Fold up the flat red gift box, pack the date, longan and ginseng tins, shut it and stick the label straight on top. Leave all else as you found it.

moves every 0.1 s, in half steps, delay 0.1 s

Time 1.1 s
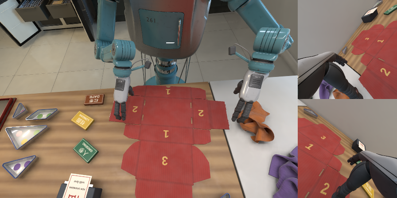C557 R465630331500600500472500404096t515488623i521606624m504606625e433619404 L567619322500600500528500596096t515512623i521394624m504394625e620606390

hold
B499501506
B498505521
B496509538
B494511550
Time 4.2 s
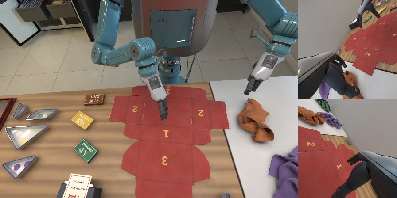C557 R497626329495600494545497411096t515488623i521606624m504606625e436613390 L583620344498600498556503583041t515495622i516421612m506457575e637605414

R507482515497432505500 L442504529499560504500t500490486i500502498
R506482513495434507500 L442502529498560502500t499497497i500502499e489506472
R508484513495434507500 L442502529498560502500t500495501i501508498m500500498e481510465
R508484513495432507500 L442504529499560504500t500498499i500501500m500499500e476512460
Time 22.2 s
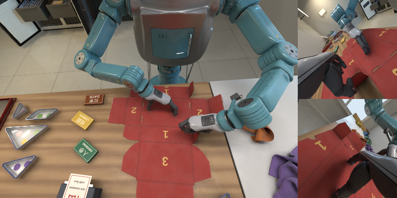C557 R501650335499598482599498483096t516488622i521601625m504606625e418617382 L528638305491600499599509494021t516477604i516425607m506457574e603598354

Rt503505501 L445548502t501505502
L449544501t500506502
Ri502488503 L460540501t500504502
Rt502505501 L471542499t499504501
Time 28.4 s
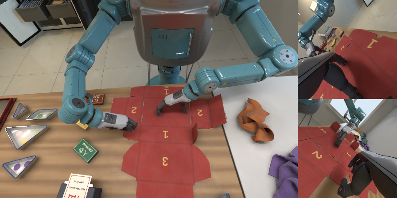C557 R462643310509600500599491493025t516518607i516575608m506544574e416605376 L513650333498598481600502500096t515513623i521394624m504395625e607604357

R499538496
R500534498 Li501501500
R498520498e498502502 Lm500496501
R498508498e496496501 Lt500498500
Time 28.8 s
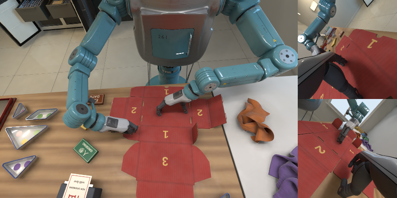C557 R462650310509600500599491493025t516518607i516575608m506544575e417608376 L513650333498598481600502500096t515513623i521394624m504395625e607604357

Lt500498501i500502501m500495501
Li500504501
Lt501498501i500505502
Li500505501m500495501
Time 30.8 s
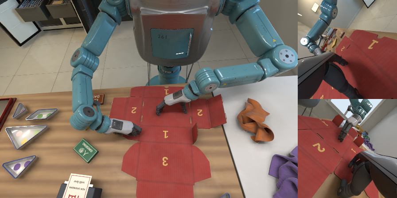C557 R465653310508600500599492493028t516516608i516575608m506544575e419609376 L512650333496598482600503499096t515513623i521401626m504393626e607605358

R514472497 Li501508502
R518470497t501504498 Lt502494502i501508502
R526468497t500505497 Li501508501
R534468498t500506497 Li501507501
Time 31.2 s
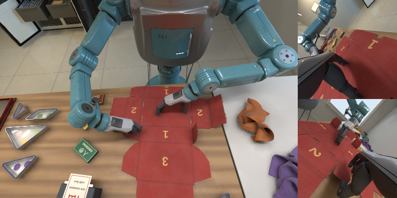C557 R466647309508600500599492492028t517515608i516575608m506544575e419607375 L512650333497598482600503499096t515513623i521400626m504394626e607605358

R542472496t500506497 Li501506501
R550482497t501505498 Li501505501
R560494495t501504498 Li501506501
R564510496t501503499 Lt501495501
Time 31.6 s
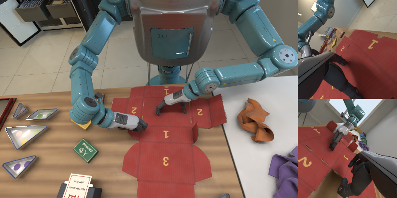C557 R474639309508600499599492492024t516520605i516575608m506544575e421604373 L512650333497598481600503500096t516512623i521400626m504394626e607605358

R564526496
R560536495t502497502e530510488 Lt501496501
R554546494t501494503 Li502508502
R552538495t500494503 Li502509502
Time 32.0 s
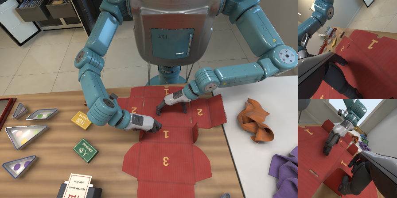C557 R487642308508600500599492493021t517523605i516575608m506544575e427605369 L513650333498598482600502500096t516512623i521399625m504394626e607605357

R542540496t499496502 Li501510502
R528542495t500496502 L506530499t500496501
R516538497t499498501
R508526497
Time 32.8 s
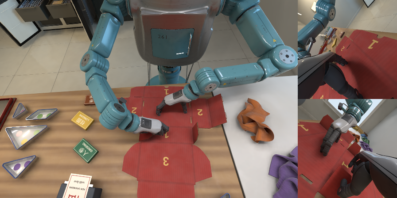C557 R491645308509600500599491493027t516517607i516575608m506544575e432608369 L512650333497598482600503500096t515512623i521400625m504394626e607605357

R422440518t500501499 Lt500495500
R429458543e425488536
R442478570
R455496587 Lt500495501
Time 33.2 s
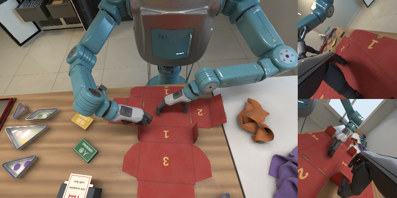C557 R475633315509600499599491493026t516518606i516575608m506544575e419603373 L513650333498598482600502500096t515511622i521399625m504394626e607605357

R467510597
R475522600
R481530599 Li502510502
R485536598 Lt501495501
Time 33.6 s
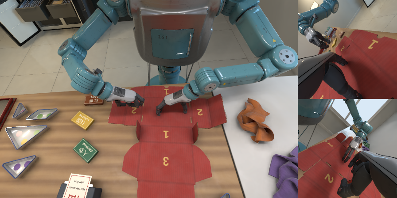C557 R469635336509600499599491493026t516518606i516575608m506544575e403606389 L512650333497598482600503500096t515511622i521400625m504394626e607605357

R487538596
R487540596e454484582
R489546587
R493558572 Lt501496501
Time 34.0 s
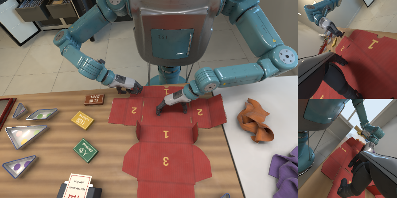C557 R466643356509600499599491493026t516518606i516575608m506544575e392606406 L513650333498598481600502500096t515511622i521400625m504394626e607605357

R496552545
R497528519
hold
Li501510502
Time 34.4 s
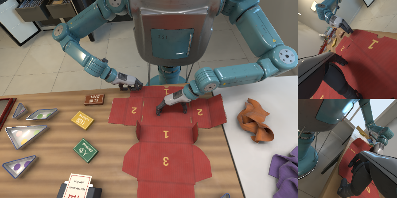C557 R465651365509600500599491493026t516518606i516575608m506544575e388604416 L512650333498598481600502500096t515511622i521400626m504394626e607605357

hold
hold
hold
R501504496
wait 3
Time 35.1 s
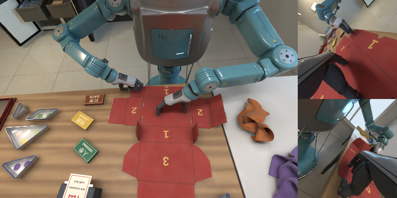C557 R465651365509600500599491493026t516518606i516575608m506544575e389605415 L512650333498598481600502500096t515511622i521400625m504394626e607605357

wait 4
Lt502496501
hold
hold
R503514495500498500500
R507526495
R511522496
R516508497
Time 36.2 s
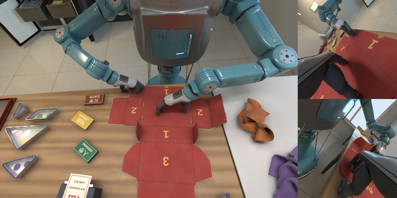C557 R466654364509600500599491494026t516518606i516575608m506544575e389606415 L512650333498598481600502500096t515511623i521400626m504394626e607604357

R518506497t501500500
R518504497
R512496498t501501500
R510486500t501502500
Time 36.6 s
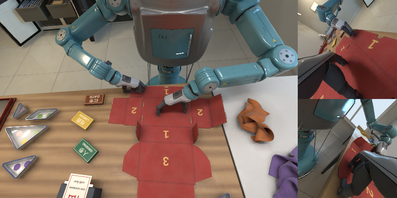C557 R469654364508600499599492494027t517516607i516575608m506544575e391608413 L512650333498598481600502500096t515511623i521400626m504394626e607604357

R510478500
R512474498t500504499
R516470497t500504498
R520468496t499505498
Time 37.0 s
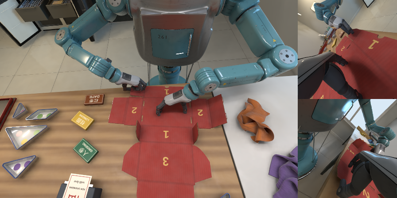C557 R470650364508600500599492494028t518516608i516575608m506544575e391607412 L512650333497598481600503500096t515511623i521401626m504394626e607605357

R526468497t499506497
R534470498t498506497
R544474496t498506497 Li501509502
R552484495
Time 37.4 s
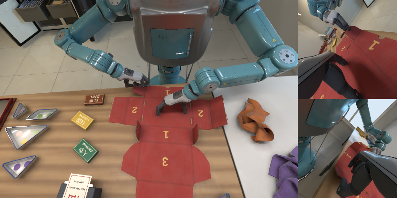C557 R474642364508600499599492493026t518518606i516575608m506544575e392607408 L512650333497598481600503500096t514510623i520402626m504394626e607605357

R558496494
R564512494t497503499 Lt504497501
R564528494t498500501 Li502507501
R560538493t499496503
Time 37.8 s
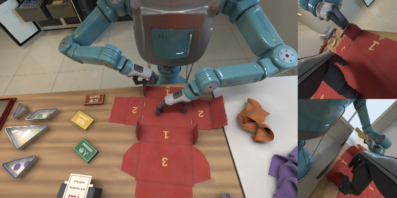C557 R486638363508600499599492494017t516527602i516575608m506544575e398610399 L513650333497598481600503500096t514509623i520402626m504394626e607605357

R553546492t500493503
R548538495t500495502 Lt505498501i502508502
R536540497t500495502 Lt505498500i502509502
R522540498 Lt505499500
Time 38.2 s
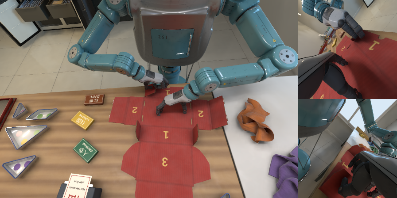C557 R497647363509600500599491494024t515520606i516575608m506544575e406618393 L513650333497598481600503500096t515509623i520402626m504394626e607605357

R511530496t501497501 Li502507501
R502512498 Lt506499500
R477472498 Lt505499500i503506501
R453434500t501500500 Li502507502
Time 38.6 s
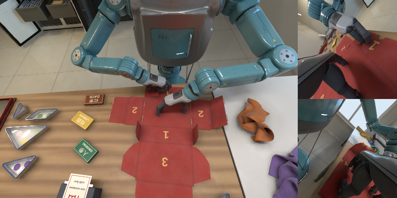C557 R499651363509600500599491494027t516517607i516575608m506544575e409621393 L513650333497598481600503499096t515509623i521402626m504394626e607604357

R433420502t501501500 Li502508502
R419430501t500502500 Li502507501
R410452486 Li502506501
R405472469 Li502505501
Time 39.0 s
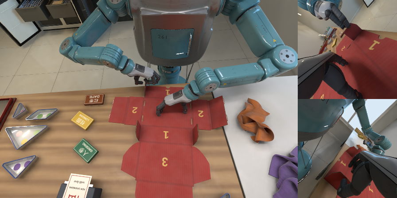C557 R484636363509600499599491494026t517518607i516575608m506544575e399611397 L513650332497598481600503500096t515509623i521402626m504394626e607604357

R406494454
R409512445
R412528441 Li502505501
R414538440e495494505
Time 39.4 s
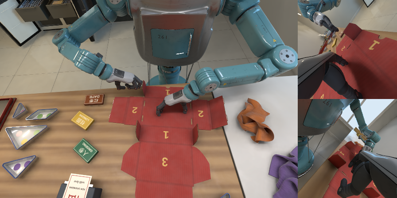C557 R464635353509600500599491494026t516518607i516575608m506544575e392604405 L513650332497598481600503500096t515509623i521402626m504394626e607604357

R414542440 Lt504499500
R419544444 Li502504501
R440558452
R467570463
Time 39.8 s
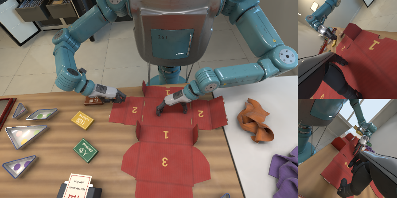C557 R446645341510600500599490494026t516518607i516575608m506544575e393606404 L513650332497598481600502500096t515509622i521401626m504394626e607605357

R486550478
R496520491
hold
hold
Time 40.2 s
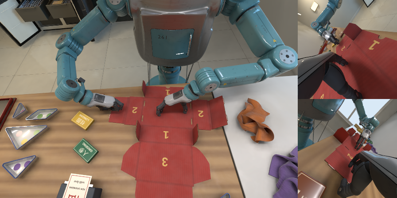C557 R444652338509600500599491494026t516518607i516575608m506544575e394608403 L513650332498598481600502500096t515509622i521401626m504394626e607605357

Li502504500
hold
hold
Li502507502
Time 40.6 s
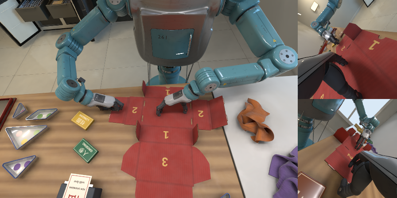C557 R444652338509600500599491494026t516518607i516575608m506544575e394608403 L513650332498598481600502500096t515509622i521401625m504394626e607605357

hold
Li502509502
Li502508502
hold
R505514503500502500500 Li502508502
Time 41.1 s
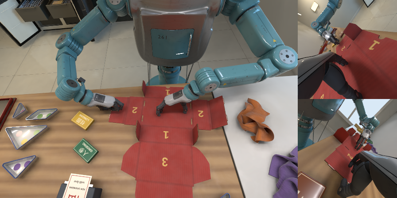C557 R444652338509600500599491494026t516518607i516575608m506544575e394608403 L513650332497598481600503500096t515509622i521402626m504394626e607605357

R511526506500506500500 Li502507501
R513522506 Li502506501
R512508500
R516508497t501501500 Li502507501
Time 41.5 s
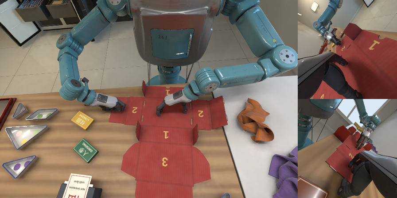C557 R446654339509600499599491491026t516518607i516575608m506544575e394609405 L513650333497598481600503500096t515509622i521402626m504394626e607605357

R518506497
R514498497
R512488498
R512478498
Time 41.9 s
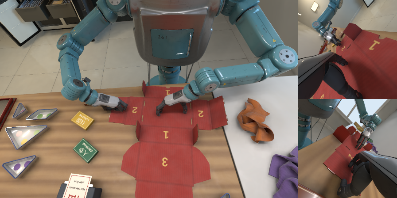C557 R448654339508600499599492491027t516517608i516575608m506544575e395609404 L512650332497598481600503500096t516510622i521402626m504394626e607605357

R512474498t500503498 Li502507502
R516470499t500504498 Li501508502
R522468498t500505497
R530466497
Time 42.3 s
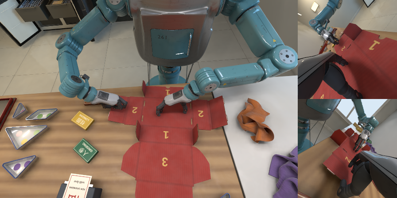C557 R449648339508600499599492491028t516516608i516575608m506544575e394608403 L512650333497598481600503500096t516510622i521402626m504394626e607605357

R536466496t501506497
R546470496
R554476496t501505497 Li502507501
R562488495t501504498e517502472
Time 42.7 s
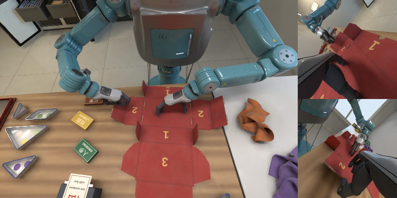C557 R455639338508600499599492491025t517519606i516575608m506544575e395606400 L512650333497598481600503500096t516510622i520402626m504394626e607605357

R566500494t501502499
R566514494 Li502508502
R560526493502500498500t500498501 Li502509502
R518528497501500494500t501497502
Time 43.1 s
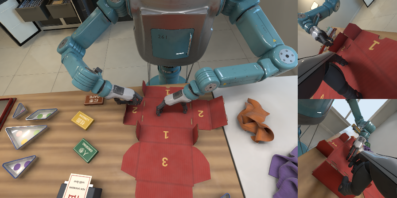C557 R469638337508600499599491491020t516524604i516575608m506544575e400607393 L513650333497598481600503500096t516509622i520402626m504394626e607604357

R468524502500500488500t500495503 Li503508501
R442514503499500484500t501496502
R437512501499500484500t500497501 Li503507501
R437514501499500486500t500498501 Li502509502
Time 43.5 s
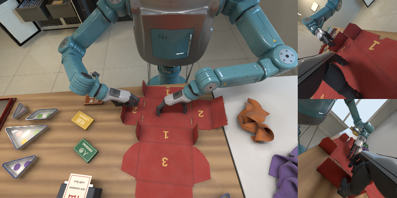C557 R463642338517599499598483491025t517519606i516575608m506544575e398610397 L512650333497598481600503500096t516509622i521402626m504394626e607604357

R441514501500500488500t499499500 Li502510502
R462508501501500492500t499500500
R486504499 Li502509502
Rt500501500
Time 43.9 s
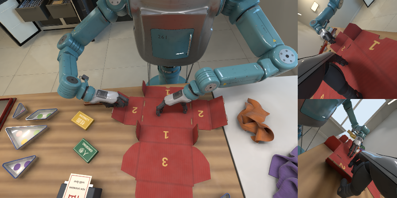C557 R453644338525597498597475491026t516518607i516575608m506544575e395610404 L512650333497598481600503500096t516509622i521402626m504394626e607604357

hold
R500502498 Li502508501
Li502507501
hold
hold
Li502508502
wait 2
Rt500502500i500498500 Li502507501
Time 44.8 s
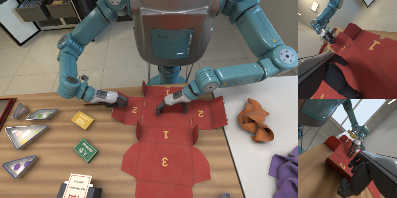C557 R453644338524597498597476491025t516519607i516575608m506544575e395610404 L513650333497598481600503500096t516509622i521402626m504394626e607604357

Rt501505500i501495500 Li502506501
hold
Rt500503500i500495500 Li502506501
Ri501495500
Rt500501500i501495500
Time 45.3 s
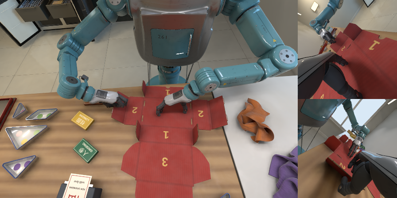C557 R453644338524597498597476491018t517523607i517570608m506544575e395610404 L513650333497598481600503500096t516509622i521402626m504394626e607604357

Rt501503500i501495500
Rt500504500i500495500
Rt500504500i500495500
Rt500504500i500495500
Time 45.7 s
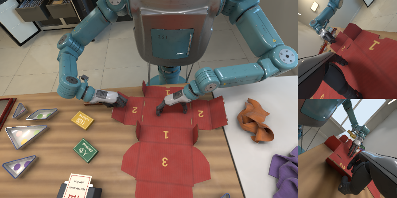C557 R453644338524597498597476491013t517525607i518564608m506544575e395610404 L513650333497598481600503500096t516509622i521402626m504394626e607604357

Rt501504500i501495500
Ri501495500
Rt501504500i501495500 Li502507501
Rt500504500i500495500
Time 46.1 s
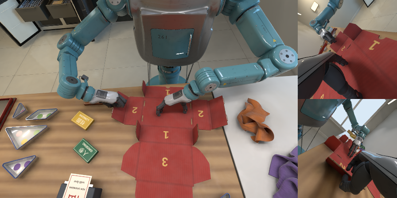C557 R453644338524597498597476491006t518530607i519559608m506543575e395610404 L513650333497598481600503500096t516509622i521402626m504394626e607604357

Rt500504500i500495500
Rt500504499i501495499 Li502508502
Rt500504499i501496499
Rt500500499i500499499
